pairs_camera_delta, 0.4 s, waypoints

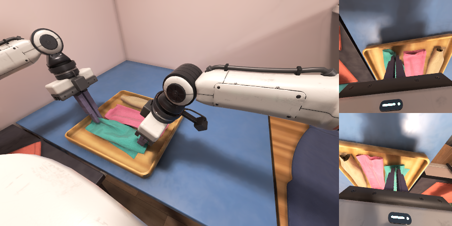R -83 84 444, -42 52 74, -42 61 -67, 9. L -267 19 517, 22 79 57, 42 -61 67, 4. Base. Head 32 42. Camera 398, 0 -74 -67

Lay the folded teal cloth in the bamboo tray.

R: position x=+3 y=-2 z=+8 rotation rx=+0.1 ry=+0.1 rz=+0.1 grip=-3 | L: position x=+2 y=+0 z=+6 rotation rx=+0.2 ry=+0.0 rz=+0.0 grip=-3 | base forward=+0 left=+0 turn_left=+0.0 | head pan=+0.2 tilt=+0.0
